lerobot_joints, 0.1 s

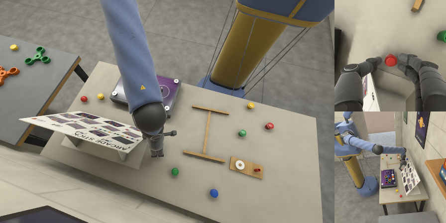R joints 88 35 -113 81 -66 2 108, 855 -292 34, -1 0 -100, 89 46 -1, 41, tips 0 -33 177, 15 31 178, -15 31 179. Torso joints 815. Base. Camera 971 -183 765, -36 -17 -92, -40 92 -1
{"j1.pos": 88.2, "j2.pos": 35.4, "j3.pos": -113.3, "j4.pos": 80.5, "j5.pos": -66.2, "j6.pos": 2.2, "j7.pos": 108.3, "grip.pos": 27, "thumb_x.pos": 0.0, "thumb_y.pos": -32.5, "thumb_z.pos": 176.9, "index_x.pos": 15.2, "index_y.pos": 30.6, "index_z.pos": 178.2, "middle_x.pos": -15.2, "middle_y.pos": 30.9, "middle_z.pos": 178.5, "t1.pos": 814.9, "forward.pos": 0.0, "left.pos": 0.0, "turn_left.pos": 0.0}

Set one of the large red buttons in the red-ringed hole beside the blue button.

{"j1.pos": 88.2, "j2.pos": 35.4, "j3.pos": -113.3, "j4.pos": 80.6, "j5.pos": -66.2, "j6.pos": 2.2, "j7.pos": 108.3, "grip.pos": 18, "thumb_x.pos": 0.0, "thumb_y.pos": -23.6, "thumb_z.pos": 176.9, "index_x.pos": 15.2, "index_y.pos": 21.6, "index_z.pos": 178.2, "middle_x.pos": -15.2, "middle_y.pos": 21.9, "middle_z.pos": 178.5, "t1.pos": 814.9, "forward.pos": 0.0, "left.pos": 0.0, "turn_left.pos": 0.0}
